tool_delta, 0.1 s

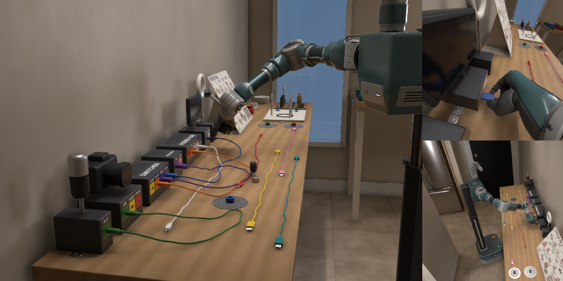R 1 398 1788, -47 87 17, 31 -2 95, 3, tips 13 35 123, 15 61 126, 7 45 63, -10 43 56, -22 42 51. Base. Camera 454, 0 23 97, 100 2 0

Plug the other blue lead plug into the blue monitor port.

R504497503500501500497t509533483i508464480m500500500r500500500l501499501 B500500500
